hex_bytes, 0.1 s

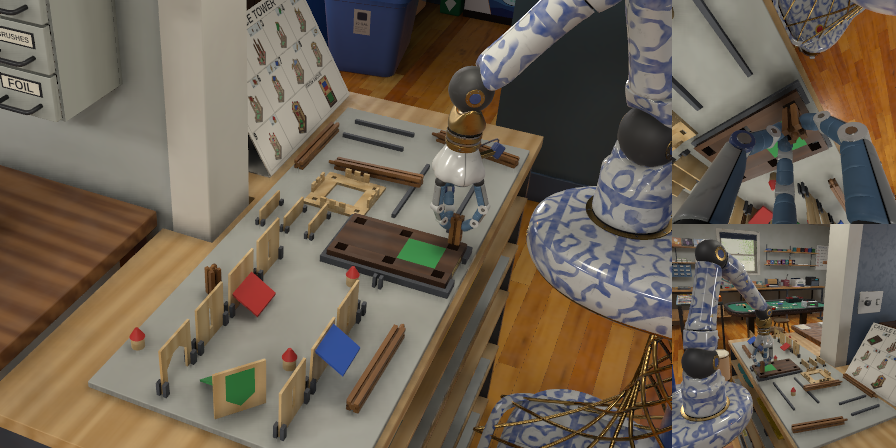R 241 900 1341, -3 100 -2, 11 -1 -99, 10, tips 0 -4 147, 25 14 145, -5 5 147. Base. Camera 991, 2 57 82, 100 -4 0

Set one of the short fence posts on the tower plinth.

7FC7FE82D800800800EA8800800800800800800800800800800800800
